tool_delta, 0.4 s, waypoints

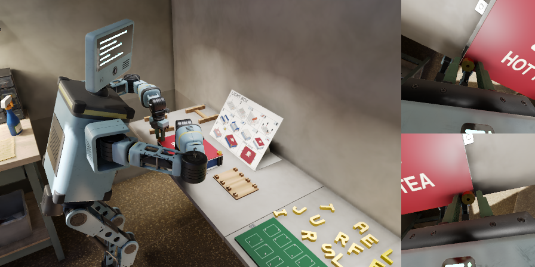R -71 895 1204, 0 100 0, 52 0 -85, 34. L -219 896 1445, 0 100 0, 74 0 -67, 35. Base. Camera 1842, 0 51 86, 100 -1 0

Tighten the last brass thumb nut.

R500500500500500456482 L500500499500501457481
